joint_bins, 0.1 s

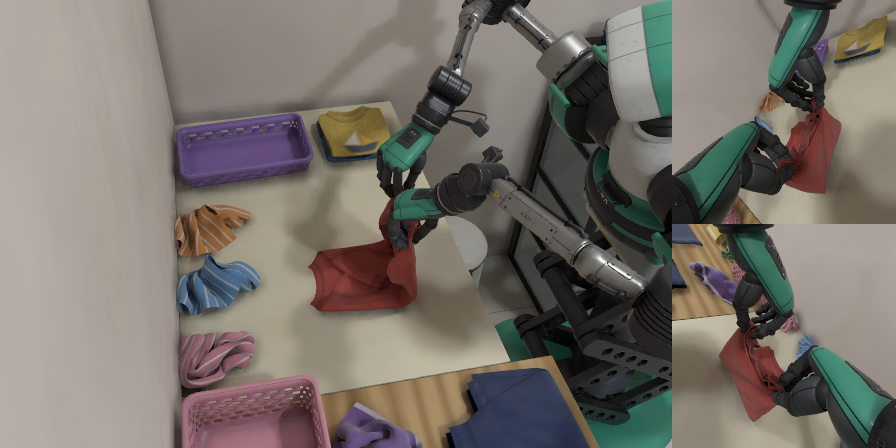R joints 146 54 -120 123 85 -52 45, 512 -109 945, 3 0 -100, 89 45 3, 1, tips 15 36 126, 20 53 126, 4 52 126, -13 47 122, -28 49 109. L joints 127 40 -101 112 85 -54 34, 523 7 943, 4 0 -100, -73 68 -3, 0, tips 16 -40 123, 21 -56 125, 4 -55 125, -13 -51 121, -27 -53 109. Torso joints 149. Base. Camera 817 791 1772, -14 -71 -69, -98 19 0

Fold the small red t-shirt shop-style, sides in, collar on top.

129 130 128 132 126 126 131 0 128 128 128 128 128 128 128 128 128 128 128 128 128 128 128 129 130 128 133 127 127 131 0 128 128 128 128 128 128 128 128 128 128 128 128 128 128 128 128 134 129 128
